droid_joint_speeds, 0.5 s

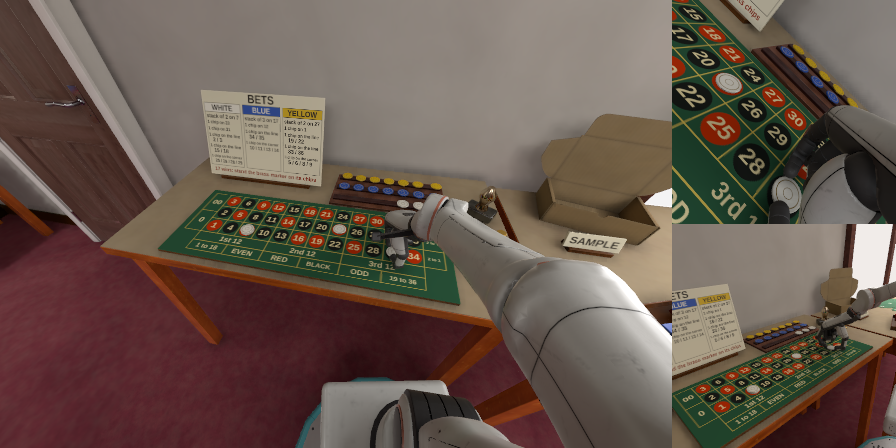R joints 9 -21 139 8 30 -31, 482 -17 11, 1 0 -100, 100 4 1, 18, tips 24 39 155, 24 93 156, 9 62 94, -14 60 83, -31 58 75. Torso joints 335. Base. Camera 23 155 565, 73 -1 -69, -2 -100 0

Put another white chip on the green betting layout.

[0.00, 0.01, 0.00, 0.01, -0.01, -0.01, 0.90, 0.000, -0.002, 0.002, 0.000, 0.001, 0.002, 0.000, 0.000, 0.000, 0.000, 0.000, 0.000, 0.000, 0.000, 0.000, 0.000, 0.000, 0.000, 0.000]
